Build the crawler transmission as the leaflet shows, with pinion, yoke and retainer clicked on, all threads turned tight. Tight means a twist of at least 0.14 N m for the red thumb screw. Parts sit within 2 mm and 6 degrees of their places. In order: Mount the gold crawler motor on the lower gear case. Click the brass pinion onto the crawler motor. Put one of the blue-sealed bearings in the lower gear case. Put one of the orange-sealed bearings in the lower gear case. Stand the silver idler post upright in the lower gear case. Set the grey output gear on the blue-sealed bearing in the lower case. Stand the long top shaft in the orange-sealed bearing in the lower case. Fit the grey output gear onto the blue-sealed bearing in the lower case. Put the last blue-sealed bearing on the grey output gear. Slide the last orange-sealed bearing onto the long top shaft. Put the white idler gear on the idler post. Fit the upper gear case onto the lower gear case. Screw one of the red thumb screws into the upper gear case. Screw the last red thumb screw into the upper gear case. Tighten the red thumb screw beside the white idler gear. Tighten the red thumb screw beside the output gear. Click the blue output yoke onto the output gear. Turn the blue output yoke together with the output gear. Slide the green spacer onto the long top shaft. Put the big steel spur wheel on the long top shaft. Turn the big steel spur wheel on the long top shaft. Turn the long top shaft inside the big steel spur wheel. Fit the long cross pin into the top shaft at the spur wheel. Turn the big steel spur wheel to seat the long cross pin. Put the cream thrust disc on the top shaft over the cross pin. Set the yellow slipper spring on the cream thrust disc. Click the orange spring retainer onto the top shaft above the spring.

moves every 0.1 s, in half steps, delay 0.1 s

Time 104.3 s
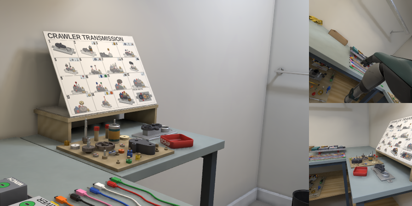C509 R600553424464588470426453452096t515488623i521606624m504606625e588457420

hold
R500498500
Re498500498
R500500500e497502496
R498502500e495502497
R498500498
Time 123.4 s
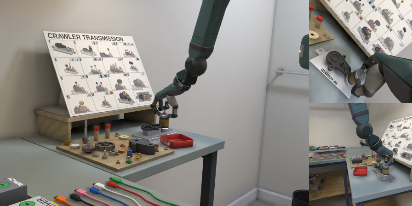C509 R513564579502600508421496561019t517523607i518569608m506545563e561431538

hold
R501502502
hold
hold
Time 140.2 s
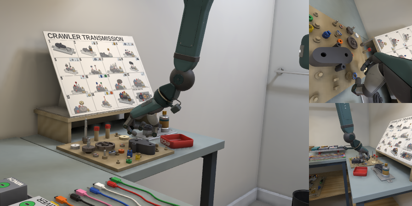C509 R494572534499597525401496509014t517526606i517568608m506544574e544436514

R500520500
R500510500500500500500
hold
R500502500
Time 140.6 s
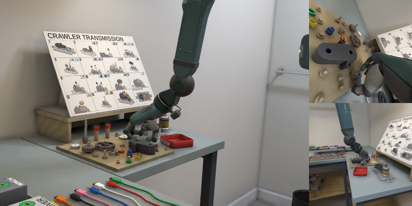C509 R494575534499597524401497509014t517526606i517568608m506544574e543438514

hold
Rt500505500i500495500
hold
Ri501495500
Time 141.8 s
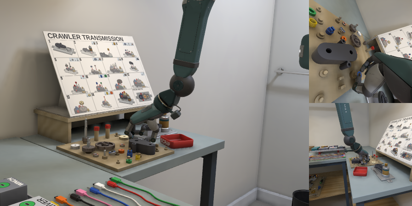C509 R494574534499597524401497509008t518530607i518562608m506544571e543438514

R500474500m500500497
R501474502m500500497
R501484502
Rm500500497
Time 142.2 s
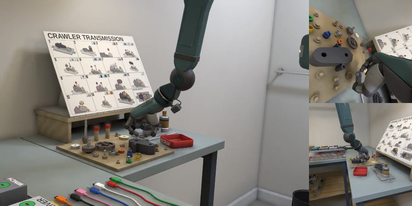C509 R494569534499597525401496509008t518530607i518562608m506544567e545433514

R500500500
Rm500500497
R501498502
R502488517500504500500
R505478536500508500500m500501499
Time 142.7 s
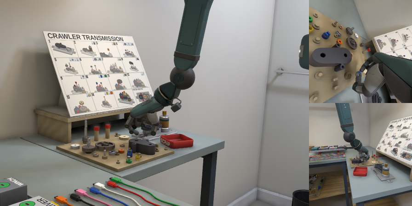C509 R494569535499597525401497510008t518530607i518562608m506544563e545432514

R508474562500512500500
R511476580500516500500
R513486588500518500500
R514496585500516500500
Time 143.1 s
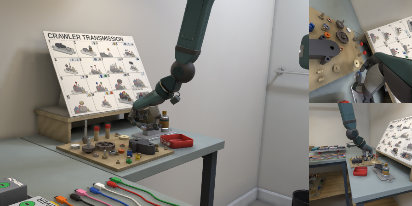C509 R496564548501597524402496519008t518530607i518562608m506545563e549430521

R511502571502512499500
R509506554500510500500
R505506536500506500500
R504504520500504500500
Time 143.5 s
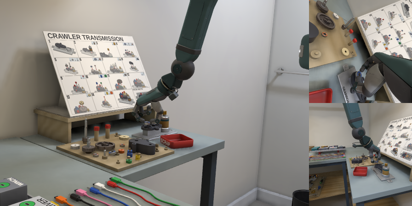C509 R498565561504597524404497528008t518530607i518562608m506545563e552432527

R503502510
hold
hold
hold
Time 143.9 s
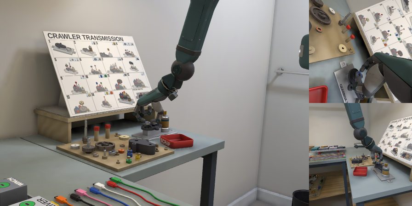C509 R499565562504597524404497529008t518530607i518562608m506545563e552432527

hold
R500506500
R500512500
R500514500
R500512500
hold
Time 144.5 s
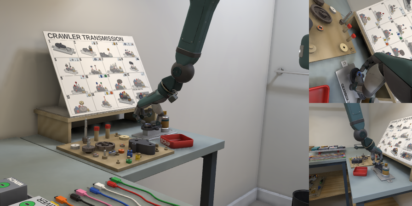C509 R499568562504597524404497529008t518530607i518562608m506545563e552435528

R500502500
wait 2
Rt500502499i501497499
Rt499500500i500499500
Rt500498500i500502500
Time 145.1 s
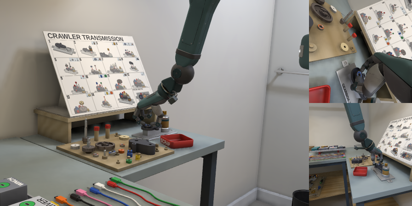C509 R499568562504597524404497529008t518530607i518562608m506545563e552435528

Rt500495501i499504500
Rt500496500i499505500m500500501
Rt500498500m500499505
Rm500498507
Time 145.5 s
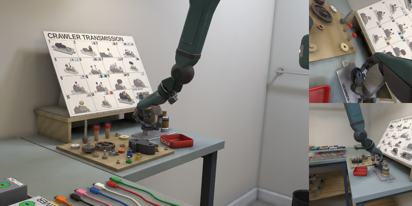C509 R499568562504597524404497529014t518526607i517567608m506545563e552435528

Rm500499507
R497494495500498500500m500500506
R492480486m500501504
R486468469500494500500m500501503
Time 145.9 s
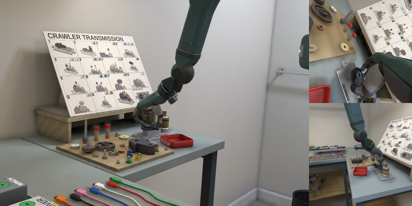C509 R498567562504597524404497528014t518526607i517567608m506543572e552433527

R475458450498490501500
R465458430498488501500m500500501
R458464418496486502500
R455474411496484500500
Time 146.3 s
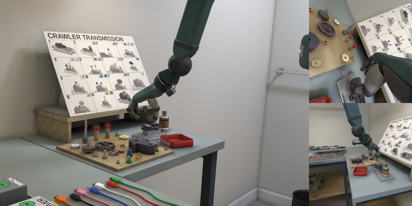C509 R493559551501597523402496521014t518526607i517568608m506544574e550426519

R453484407496484500500
R452492403496484500500
R452496403496484500500
R451500404496484500500
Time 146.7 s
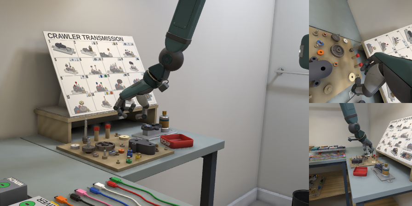C509 R483556532499598521401497510014t518526607i517568608m506544574e546425508

R452506403496484500500
R452514403496484502500
R454526406496484502500
R458536414497486499500
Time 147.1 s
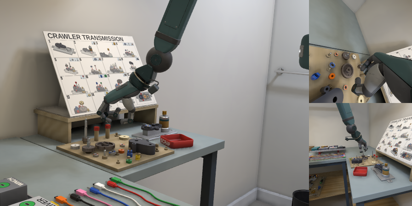C509 R473558513496598518400496499014t518526607i517568608m506544574e541429498

R463544422497488499500
R469542437498492501500
R479534452498494501500
R487524468498496501500
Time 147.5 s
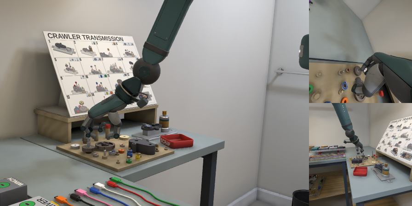C509 R466567499495599516400497491014t518526607i517568608m506544574e537438491

R492516481
R494508489
hold
hold
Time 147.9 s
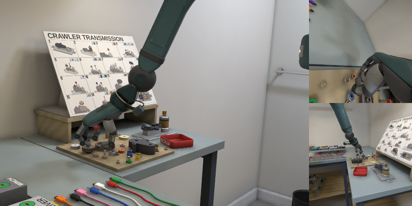C509 R464570495495599515401497489014t518526607i517568608m506544574e537441490

hold
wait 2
R500508500t499502499i500498499
R500516500t500504498i501496498m500500498
R500520500t500501499i500498499m499500500
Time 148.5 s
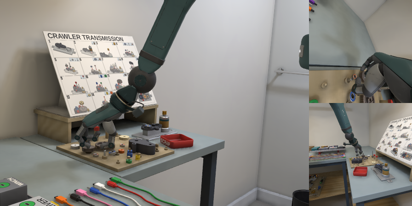C509 R464571495495599515401497489012t517528606i517566607m506544574e536442490

R500518500t500502499i500497499m500500499
R503518501t500504499i500496499m500500497
R500514500t500499501i500500501m500500501
R498508501t500501500i500498500m500500501
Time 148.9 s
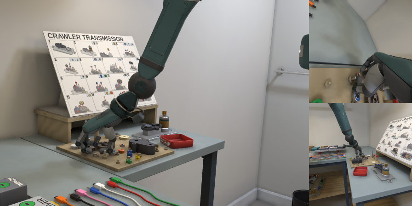C509 R464575495495599515401496489007t517531605i518563607m506544572e536445490

Rt500498501i500502501m500500502
Rm500500501
Rt500499501
Rt500504500i500495500m500500501
Ri500495500
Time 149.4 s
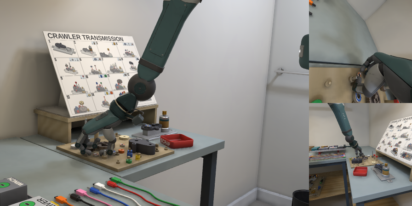C509 R464575495495599515401496489009t517530606i518564608m506543574e536446490

Rt500504500i500495500
Rt500503500i500495500
Ri500495500
Rt500498499i500499499
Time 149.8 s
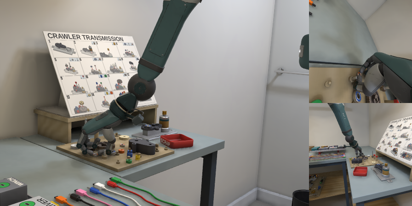C509 R464575495495599515401496489003t517533607i518559609m506543574e536446490

Rt501501498i501497497m500500498
Rt501504498i501496497m500500497
R500498500t501505498m500500497
R502488499t500505498i501494498m500500497
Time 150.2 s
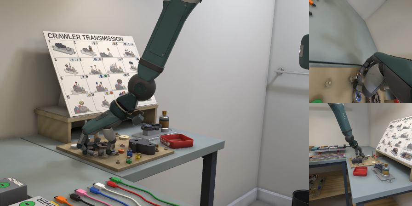C509 R464575495495599515401496489003t518533606i518559608m506543571e536446490

R500478500t500506497m500500497
R500472500m500500497
R500476500m500500497
R500486500
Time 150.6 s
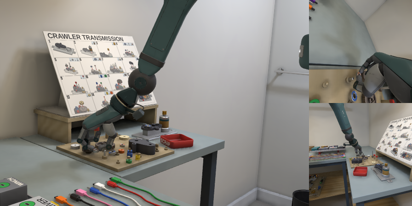C509 R464570495495599515401496489003t518533606i518559608m506543568e537441490

Rm500500497
R500498500
Rm500500497
R501496502
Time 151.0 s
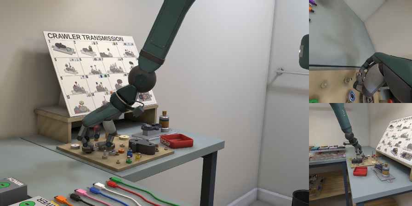C509 R464569495495599515401496489003t518533606i518559608m506543565e537441490

R507484512
R514470526500504500500i501493496m500501499
R528466553500510500500
R542472578500516500500
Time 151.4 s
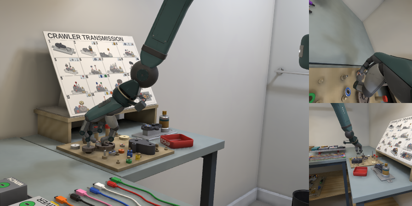C509 R467565501495599516400496493003t518533606i518559608m506544563e538435493

R550484593500520500500
R554492600500520500500
R556498604499522498500
R554498605500522500500
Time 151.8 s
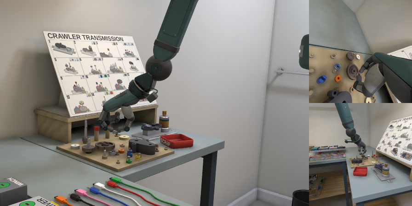C509 R478562520498599516400496507003t518533606i518559608m506544563e542430504

R554500605500522500500
R557500606502522499500
R556500604502522499500
R556500604500522500500
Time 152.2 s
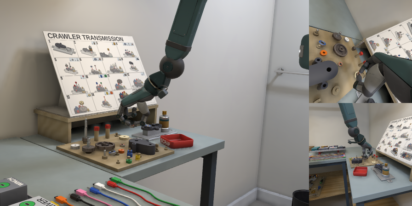C509 R489562540500599516403496523003t518533606i518559608m506544563e547429516

R557500606500524500500
R556500604500524500500
R554502600500522500500
R550504593502520499500
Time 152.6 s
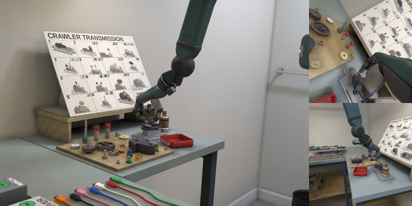C509 R500563561503599516408496539003t518533606i518559608m506544563e553429527

R541506576502516499500
R531510554502512499500
R520512533
R509512518
